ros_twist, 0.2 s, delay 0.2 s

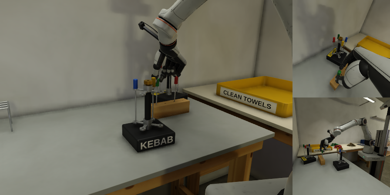R 790 175 181, 25 30 -92, 70 -71 -4, 13, tips 21 43 177, 22 92 178, 9 61 105, -14 57 94, -30 55 84. Camera -236 371 417, 95 -13 -30, -14 -99 1

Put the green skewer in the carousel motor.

twist: {linear: {x: 0.000, y: 0.000, z: 0.000}, angular: {x: 0.00, y: 0.00, z: 0.00}}
gripper: {position: 0.004}
thumb: {thumb_x: 0.001, thumb_y: 0.012, thumb_z: 0.000}
index: {index_x: 0.001, index_y: -0.017, index_z: 0.000}
middle: {middle_x: 0.000, middle_y: 0.000, middle_z: 0.000}
ring: {ring_x: 0.000, ring_y: 0.000, ring_z: 0.000}
little: {little_x: 0.000, little_y: 0.000, little_z: 0.000}
